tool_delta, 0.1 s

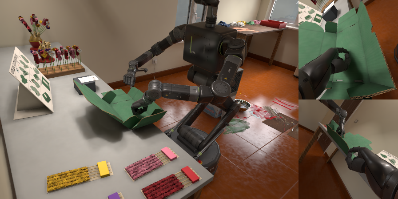R -93 682 1321, -6 79 -61, -8 -61 -79, 0, tips 33 78 95, 29 110 121, 5 41 64, -10 38 59, -22 38 54. L -4 661 954, 9 99 -6, 81 -11 -58, 0, tips 33 -78 95, 28 -110 121, 6 -40 64, -9 -38 59, -21 -37 55. Base. Camera 1439, 3 50 87, 100 -6 0

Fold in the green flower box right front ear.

R519488509495500500500t500500500i500500500m500500500r500500500l500500500 L501503511494500500500t500499500i499507503m500500500r500500500l500500500 B500500500
